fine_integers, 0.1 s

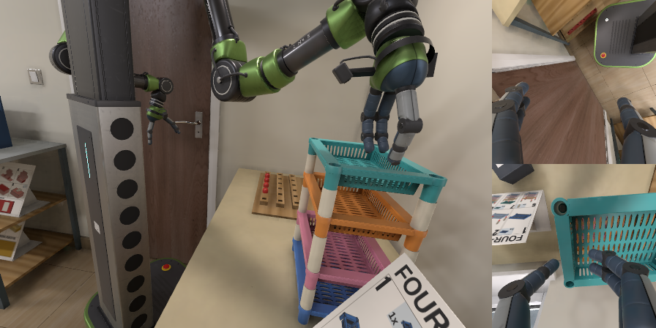R 17 -745 368, 8 -9 -99, 83 55 2, 44, tips 0 -31 146, 12 30 146, -12 30 146. L 207 206 192, 29 -3 -96, -95 9 -29, 126, tips 0 75 145, 12 -74 147, -12 -74 147. Base. Camera -393 -795 437, 75 59 -31, 64 -76 8
1691,-74511,36813,14322,26626,-663,4355,0,-3109,14579,1151,2953,14636,-1152,2960,14643,20666,20609,19205,-19643,21668,-3248,12610,0,7518,14543,1151,-7407,14654,-1151,-7407,14654,0,0,0

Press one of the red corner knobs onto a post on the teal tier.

6232,-70439,38628,13432,27201,-508,4335,0,-3100,14584,1152,2990,14643,-1152,2945,14650,20701,20656,19184,-19659,21675,-3257,12610,0,7519,14542,1151,-7410,14652,-1152,-7410,14652,4,0,4
